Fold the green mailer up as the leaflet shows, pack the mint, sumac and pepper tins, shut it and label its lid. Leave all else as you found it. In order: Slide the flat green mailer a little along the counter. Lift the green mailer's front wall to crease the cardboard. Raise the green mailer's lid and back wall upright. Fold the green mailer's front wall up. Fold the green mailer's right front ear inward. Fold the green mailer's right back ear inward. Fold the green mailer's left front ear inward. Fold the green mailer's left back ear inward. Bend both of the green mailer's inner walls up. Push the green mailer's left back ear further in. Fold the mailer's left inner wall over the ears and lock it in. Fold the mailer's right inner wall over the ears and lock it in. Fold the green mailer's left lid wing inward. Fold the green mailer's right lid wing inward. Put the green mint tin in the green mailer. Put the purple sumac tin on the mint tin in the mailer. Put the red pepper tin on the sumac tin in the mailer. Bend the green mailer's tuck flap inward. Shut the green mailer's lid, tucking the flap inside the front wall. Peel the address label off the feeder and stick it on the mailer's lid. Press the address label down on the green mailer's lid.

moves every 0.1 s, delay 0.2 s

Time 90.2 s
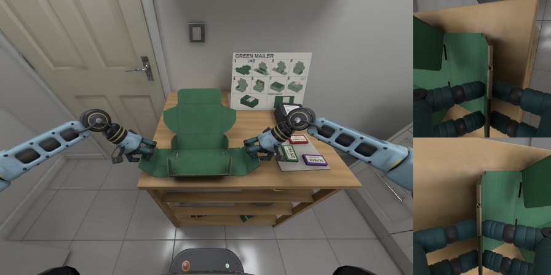C547 R545614331452588501412452501000t519491607i519506606m481506607r481491607e617564269 L447614332548588500412548501001t519513609i519496609m481496609r481514609e381564266 E500547

R480479499501500485500 L520479500500500516500t500494497i500507495m500506495r500494495
R478481499501500485500 L522481499500500515500t500494496i500508493m500508494r500492494
R476483499501500485500i500496497m500496496 L524484499500500515500t500495497i500507494m500507495
R475485499500500486500t500502500i500496496m500495495 L526485499500500514500t500496498r500493496
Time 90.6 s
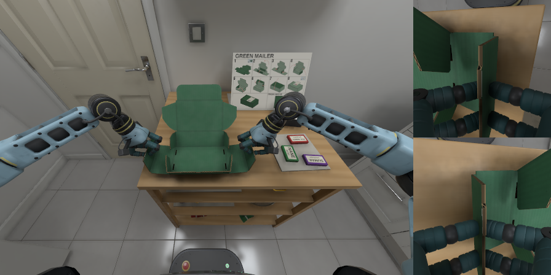C547 R540607331467595500405467501000t519491606i519506607m481506607r481491607e612561277 L452607332533595500405533501000t519512608i519497609m481496608r481512608e385563274 E500547

R473487498500500488500i500495495 L527487499500500513500
R472490498500499489500 L528490499500500511500
R472492498501499490500 L529492499500500510500r500494496
R473494499501500491500 L527494499500500509500
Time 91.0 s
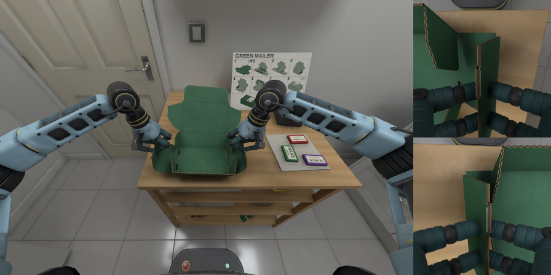C547 R533602331483599500401483501000t519490607i519507608m481507608r481491607e603557286 L459602332516599500401516500000t519512608i519497609m481497608r481512608e392561283 E500547

R481497499 L519496499
R489499498500500497500
hold
Rt500501500i500494494m500493493r500504498
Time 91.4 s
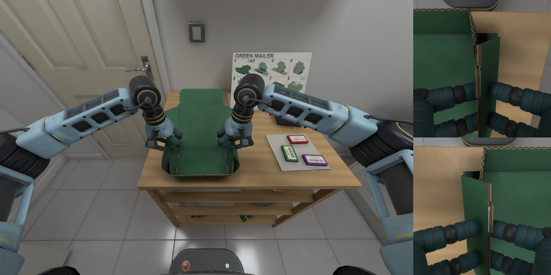C547 R525600331494600500400494501001t519490607i519507608m481507608r481491606e593555293 L468600332506600500400506500000t519512608i519497609m481497608r481512608e401560291 E500547

L501499499
hold
hold
R509502499500500504500i500496496m500495495r500503499 L491501499500500497500t500497498i500505496m500504496r500496498
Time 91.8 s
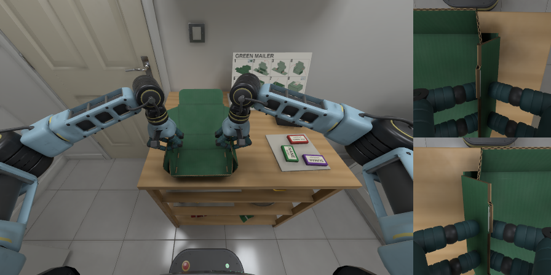C547 R524600331496600500400496501001t519490607i519507608m481507608r481491606e592554294 L468600331505600500400505500000t519512608i519497609m481497608r481512608e402559291 E500547

R519503500500500507500t500501500i500499499m500499499r500501500 L481502499500500494500t500499500i500501499m500501499r500499500
R526505500500500509500t500499500i500501500m500501500r500499500 L473504499500500492500t500501500i500499500m500499500r500501500
R529507499500500509500t500496500i500504500m500504500r500496500 L471505498500500491500t500504500i500496500m500497500r500504500
R529508499500500509500t500494500i500507500m500507500r500494500 L471508498500500491500t500506500i500493500m500493500r500506500
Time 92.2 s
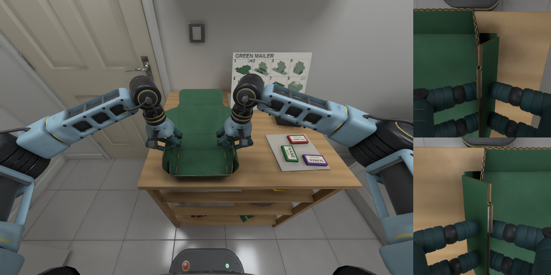C547 R526600331493600500400493501001t519490607i519507608m481507608r481491606e595555292 L466600332508600500400508500000t519512608i519497609m481497608r481512608e399560290 E500547

R529510499500500509500t500488501i500514500m500514500r500488501 L472509498500500491500t500512500i500481499m500481499r500512500
R528512500500500510500t500491502i500511501m500511501r500490502 L473512499500500491500t500509501i500484500m500484501r500509501
R528514499500500509500 L473514499500500491500t500503501i500489500
R527515500500500509500i500503501r500498502 L474515499500500491500r500501500
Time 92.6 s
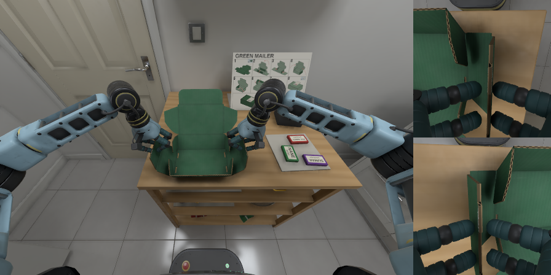C547 R535602331482598500402482501014t519484607i519514608m481514608r481484607e605558284 L457602332518598500402518501014t519519608i519489609m481489609r481519609e391561281 E500547

R524513499500500507500 L476514499500500492500t500498500r500498500
R516502499500500501500 L484502499500500499500
R507488499500500494500 L493487499500500506500
R498478499500500490500m500501500 L502477499500500511500
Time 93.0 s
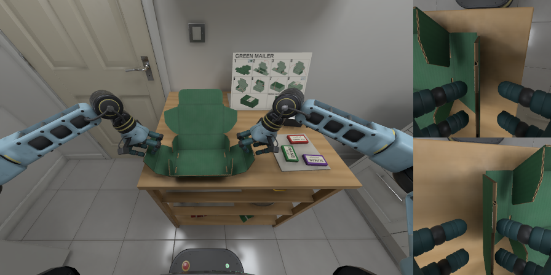C547 R543607331472596501404472500027t519478609i519521609m481521609r481478609e612560276 L449607332528596500404528501028t519522609i519478609m481478609r481524609e384563273 E500547

R491474499500500488500 L509474499500500512500
R486474499500500488500 L515474499500500512500
R484476499500500489500 L516476499500500511500
R488483499 L513483499500500508500
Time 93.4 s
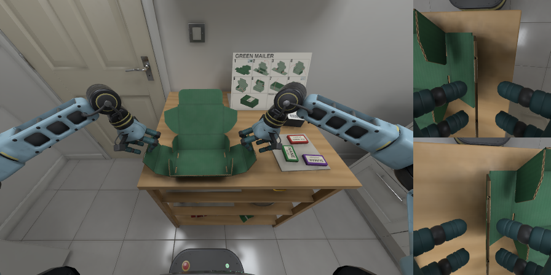C547 R544602331480598500402480501027t519478609i519521609m481522609r481478609e611558279 L448602332520598500402520501028t519522609i519478609m481478609r481522609e386561276 E500547

R493490499500500496500
L503496499
hold
hold
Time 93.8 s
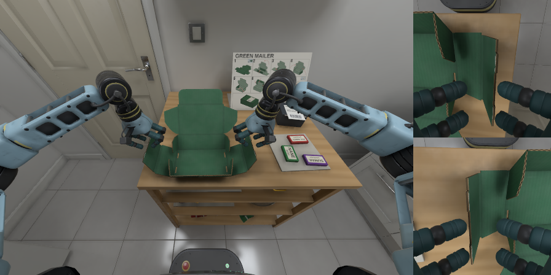C547 R540596331489599500401489501027t519478609i519521609m481522609r481478609e605555284 L452596332511599500401511501028t519522609i519478609m481478609r481522609e391559282 E500547

hold
R484498499505500494500e487493511 L512497507504500505500
R468497498510501490500e473490520 L523495515507499509500
R456500498509501490500e465491525 L532498519508499509500
